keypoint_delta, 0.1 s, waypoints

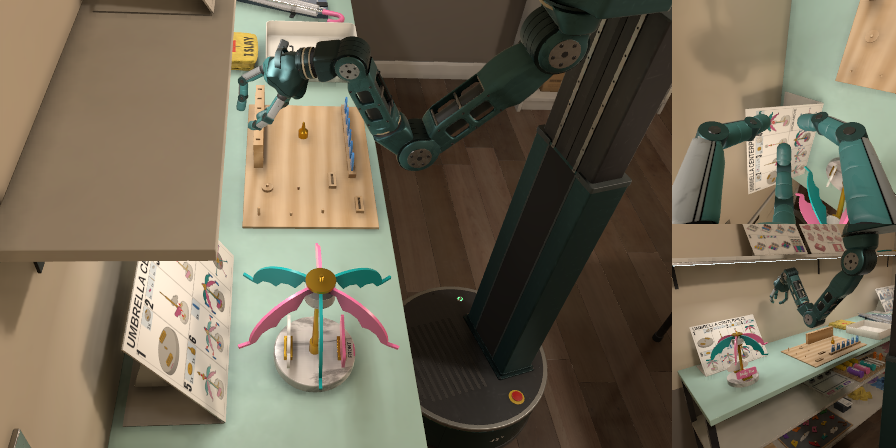R -110 816 1075, -58 82 -5, 78 53 -35, 36, tips 0 -27 152, 23 13 152, -23 13 153. Base. Camera 1183, 5 72 69, 100 -7 0

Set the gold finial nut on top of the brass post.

R497540600506503534508507521t500501500i500500500m500500500 B500500500
